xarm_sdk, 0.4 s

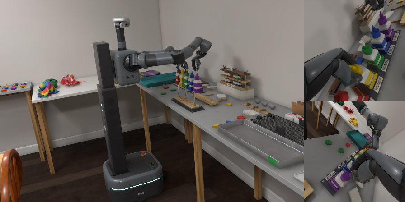R 607 -117 191, 1 0 -100, -24 97 0, 3, tips 17 37 123, 24 54 124, 6 60 125, -14 43 56. L 609 151 129, 1 0 -100, -84 54 -1, 29, tips 22 -23 124, 26 -71 126, 6 -67 124, -14 -43 56. Base. Camera -481 -2172 669, 30 91 -29, 93 -34 -10
right.set_servo_cartesian([606.5, -117.2, 191.5, -179.9, 0.5, -165.9])
right.set_gripper_position(26)
right.move_thumb(17.1, 37.4, 123.1)
right.move_index(24.1, 53.9, 124.1)
right.move_middle(5.6, 59.7, 124.7)
right.move_ring(-13.5, 42.5, 56.4)
left.set_servo_cartesian([609.2, 151.3, 129.4, -179.4, 0.1, -122.4])
left.set_gripper_position(257)
left.move_thumb(21.9, -23.3, 123.5)
left.move_index(25.7, -71.0, 125.5)
left.move_middle(5.6, -66.6, 124.3)
left.move_ring(-13.5, -42.5, 56.4)
base.move(0.0, 0.0, 0.0)

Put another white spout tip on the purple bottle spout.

right.set_servo_cartesian([606.1, -117.3, 170.2, -180.0, 0.5, -165.9])
right.set_gripper_position(0)
right.move_thumb(16.1, 45.4, 120.1)
right.move_index(24.1, 50.9, 123.1)
right.move_middle(5.6, 53.7, 122.5)
right.move_ring(-13.4, 42.6, 56.3)
left.set_servo_cartesian([604.5, 152.2, 154.8, -179.5, 0.1, -124.9])
left.set_gripper_position(363)
left.move_thumb(19.8, -16.0, 123.6)
left.move_index(26.3, -77.7, 125.1)
left.move_middle(5.6, -75.2, 124.4)
left.move_ring(-13.5, -41.5, 59.9)
